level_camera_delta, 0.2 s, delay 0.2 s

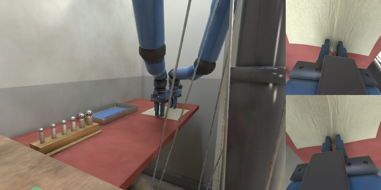R 210 269 1102, 0 100 1, -85 0 53, 15. L 98 269 920, 0 100 0, 85 0 -53, 23. Base. Camera 1082, 0 17 99, 100 -1 0

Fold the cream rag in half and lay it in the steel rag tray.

R500503500499500500492 L499504500500500500484 B500500500
